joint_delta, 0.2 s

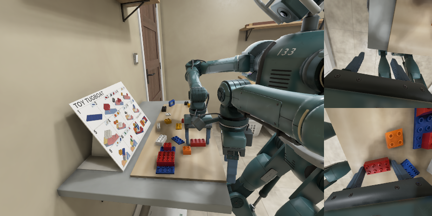R joints 86 26 -104 115 -101 77 1, 356 -58 26, 1 0 -100, 100 -2 1, 75. L joints 86 58 -93 138 -96 88 -112, 302 193 92, 0 1 -100, -21 -98 -1, 76. Torso joints 375. Base. Camera 437 571 401, 9 -94 -32, -99 -7 -7

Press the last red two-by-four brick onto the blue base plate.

R503495503497505503494500
